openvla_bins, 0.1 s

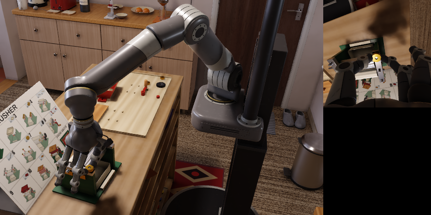R -241 194 1057, -4 84 53, -53 43 -73, 19, tips 0 -24 175, 30 95 176, 0 18 177, -30 103 173. Base. Camera 877, 4 -85 -53

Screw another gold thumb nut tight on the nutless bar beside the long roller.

128 128 128 128 128 128 6 128 119 133 128 128 128 128 141 138 128 128 128 128 128 128
